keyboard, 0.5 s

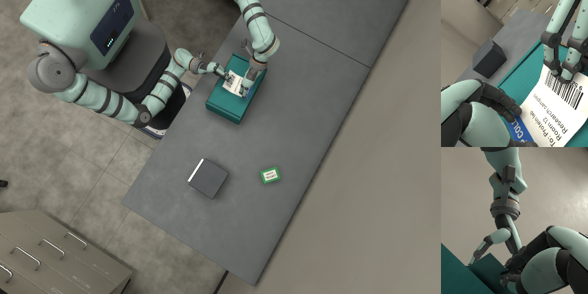R 24 983 436, 80 42 -42, 37 -91 -20, 0, tips 12 33 104, 18 42 105, 4 43 105. L 96 993 400, 1 100 -1, 43 0 90, 37, tips 13 -15 104, 18 -64 105, 3 -64 105. Base. Camera 1888, 0 99 16, 100 0 0

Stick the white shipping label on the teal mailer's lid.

R> d1 z7 thumb 0 -9 1 index 0 9 1 middle 0 8 0 L> a32 f4 w17 middle 0 1 0
